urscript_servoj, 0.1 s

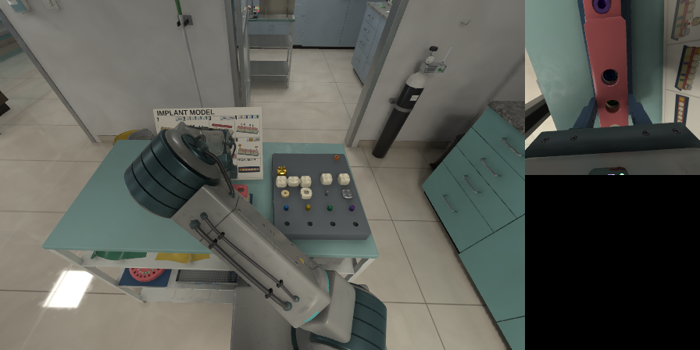R joints -67 49 -50 102 46 54 89, 500 271 97, -1 0 -100, 100 -5 -1, 50. Torso joints 587. Base. Camera 2 149 736, 66 -1 -75, -2 -100 0
servoj([-1.1620, 0.8469, -0.8786, 1.7732, 0.8089, 0.9370, 1.5472])
rq_move(140)
set_torso([0.587])
set_base([0.000, 0.000, 0.0000])

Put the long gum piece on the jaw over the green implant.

servoj([-1.1563, 0.8522, -0.8678, 1.7843, 0.8190, 0.9202, 1.5345])
rq_move(163)
set_base([0.000, 0.000, 0.0002])
